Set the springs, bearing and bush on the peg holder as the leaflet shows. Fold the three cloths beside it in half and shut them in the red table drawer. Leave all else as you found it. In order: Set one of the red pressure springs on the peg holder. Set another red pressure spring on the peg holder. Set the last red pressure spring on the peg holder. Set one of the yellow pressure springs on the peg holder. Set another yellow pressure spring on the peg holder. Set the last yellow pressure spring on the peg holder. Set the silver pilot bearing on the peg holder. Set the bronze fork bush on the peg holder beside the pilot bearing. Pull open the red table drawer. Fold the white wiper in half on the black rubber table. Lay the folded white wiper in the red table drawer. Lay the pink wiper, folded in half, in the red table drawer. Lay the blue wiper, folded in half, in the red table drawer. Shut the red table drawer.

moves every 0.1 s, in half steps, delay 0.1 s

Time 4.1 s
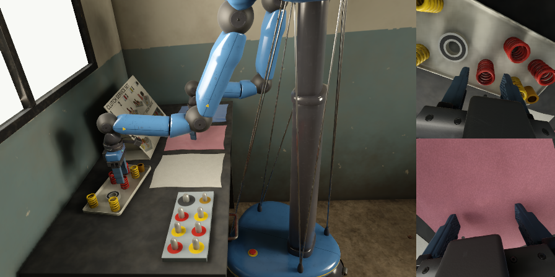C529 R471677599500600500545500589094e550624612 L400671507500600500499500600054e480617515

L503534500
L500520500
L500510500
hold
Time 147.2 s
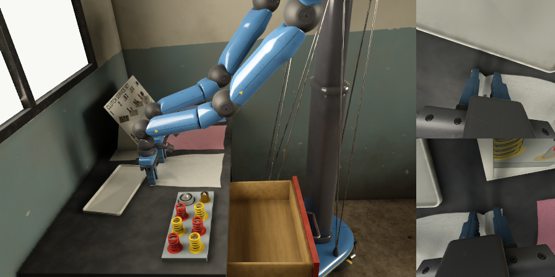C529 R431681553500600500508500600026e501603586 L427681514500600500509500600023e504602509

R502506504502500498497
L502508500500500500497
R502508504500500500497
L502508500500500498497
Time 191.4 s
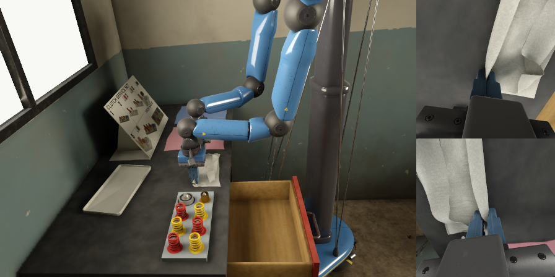C529 R475681551501600500400501508011e538623599 L469681508501600500600499491005e548624506

L494506499
R492504501 L492506499
hold
hold
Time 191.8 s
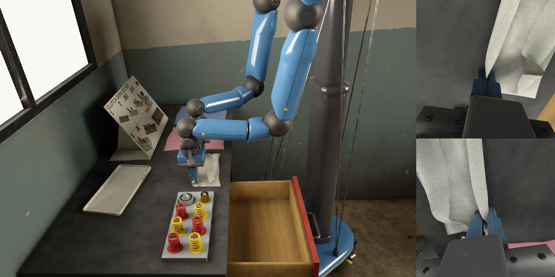C529 R475681551500600500400500508011e538623599 L469681508501600500600499491005e548624506

R492504499 L492504499
hold
R492506501 L492506499
hold
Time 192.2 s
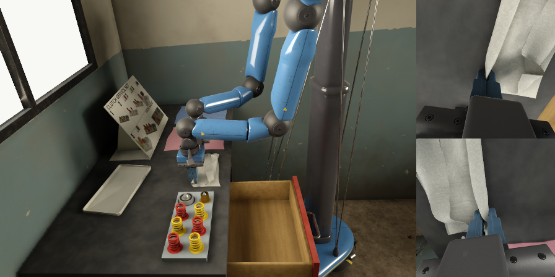C529 R474681551501600500400501508011e537622599 L468681508501600500600499491005e547624506

R492504501
L492504499
hold
R494506501 L494506499
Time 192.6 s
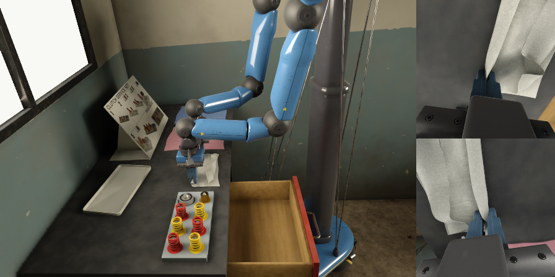C529 R474681551500600500400501508011e537622599 L468681508501600500600499491005e547623506

R494506501 L494506499
R492504501
L492504501
R492506501
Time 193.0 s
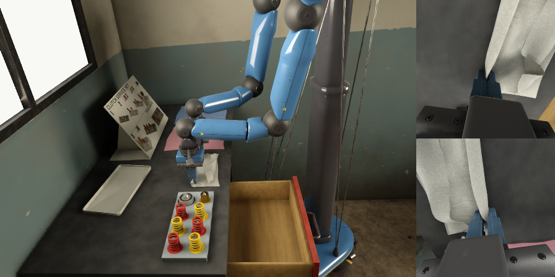C529 R473681551500600500400500508011e537622599 L468681508501600500600499491005e547623506

hold
R494506501 L494506499
L492504499
R492504501
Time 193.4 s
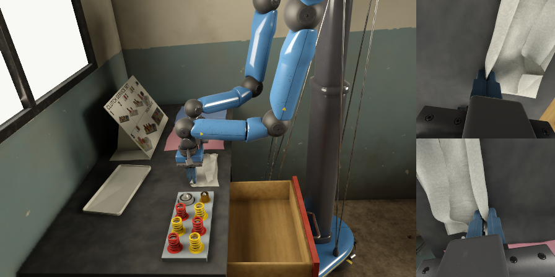C529 R473681551500600500400501508011e536622598 L467681508501600500600499491005e546623506

L492506499
R494506501502500500508
R494506501
hold
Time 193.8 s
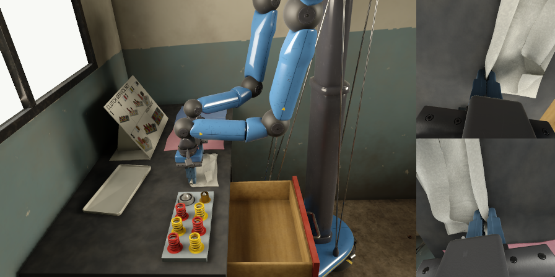C529 R472681551501600500400501508011e536622598 L467681508501600500600499491005e546623506

hold
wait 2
R494506501500500502490 L494506499500500502490
hold
hold
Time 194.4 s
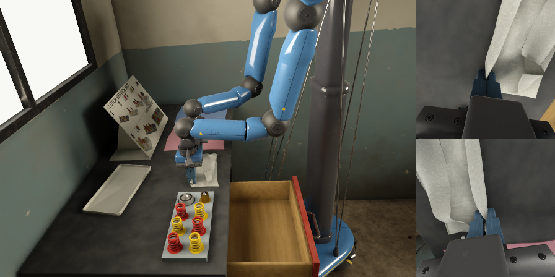C529 R472680551501600500400501508007e536622598 L467681508501600500600499491005e546623506

hold
hold
hold
hold
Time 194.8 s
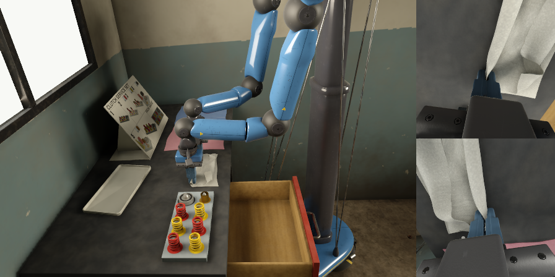C529 R472680551501600500400501508007e536622598 L467681508500600500600500491004e546623506

hold
R494504501502502502500 L496498500
R496494502502502504500 L498490500500500504500
R498482502501500506500 L502480500499500506500
R502472500501500508500 L506468499501500506500
